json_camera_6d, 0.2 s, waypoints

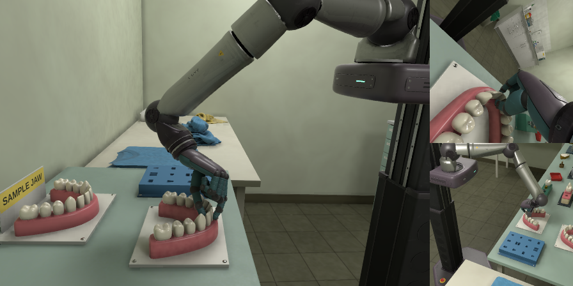R -13 148 630, -4 98 -18, 99 2 -13, 3, tips 14 34 124, 16 61 126, 7 44 63, -11 43 56, -22 41 51. Base. Camera 352, 4 -97 -24
{"arm": {"position": [-0.013, 0.148, 0.630], "rotation": [0.128, 0.186, 0.974, 0.991, 0.016, -0.134], "gripper": 0.003, "thumb": [0.014, 0.034, 0.124], "index": [0.016, 0.061, 0.126], "middle": [0.007, 0.044, 0.063], "ring": [-0.011, 0.043, 0.056], "little": [-0.022, 0.041, 0.051]}, "base": [0.000, 0.000, 0.000]}

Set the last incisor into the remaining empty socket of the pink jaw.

{"arm": {"position": [-0.011, 0.148, 0.629], "rotation": [0.129, 0.185, 0.974, 0.991, 0.013, -0.134], "gripper": 0.002, "thumb": [0.014, 0.033, 0.124], "index": [0.015, 0.062, 0.126], "middle": [0.007, 0.044, 0.063], "ring": [-0.011, 0.043, 0.056], "little": [-0.021, 0.041, 0.052]}, "base": [0.000, 0.000, 0.000]}
